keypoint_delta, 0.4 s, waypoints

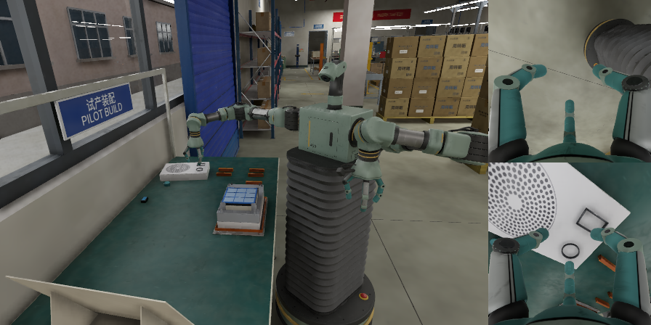R -306 636 1682, -5 100 0, 100 5 3, 73, tips 0 -45 146, 38 23 147, -38 22 146. L 377 498 893, 0 100 0, -68 0 74, 80, tips 0 48 146, 41 -24 146, -41 -24 146. Base. Camera 1545, -1 36 93, 100 3 0

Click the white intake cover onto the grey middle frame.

R498531500496499501505499501t500499500i500499499m500500500 L500500500497500504503500497t500500500i500500500m499500500 B500500500
